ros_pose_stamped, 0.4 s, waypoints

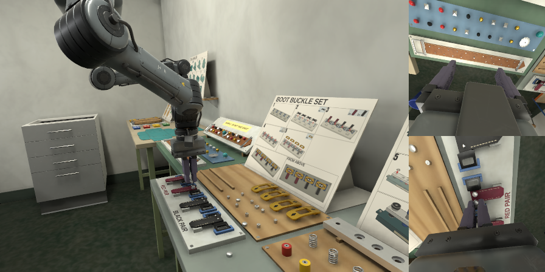R 218 -205 851, 0 -1 -100, -100 2 0, 11. L 351 303 1002, 0 0 -100, 0 -100 0, 94. Base. Camera 28 -943 1130, 31 93 -20, 94 -33 -7
right_pose: {position: {x: 0.2184, y: -0.2052, z: 0.8507}, orientation: {x: 0.700, y: -0.714, z: 0.003, w: 0.002}}
right_gripper: {position: 0.0108}
left_pose: {position: {x: 0.3505, y: 0.3031, z: 1.0025}, orientation: {x: -1.000, y: 0.000, z: 0.000, w: 0.000}}
left_gripper: {position: 0.0940}
base: {forward: 0.0000, left: 0.0000, turn_left: 0.000}

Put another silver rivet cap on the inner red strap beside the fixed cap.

right_pose: {position: {x: 0.2174, y: -0.2041, z: 0.8497}, orientation: {x: 0.703, y: -0.711, z: 0.003, w: 0.002}}
right_gripper: {position: 0.0000}
base: {forward: 0.0000, left: 0.0001, turn_left: 0.000}
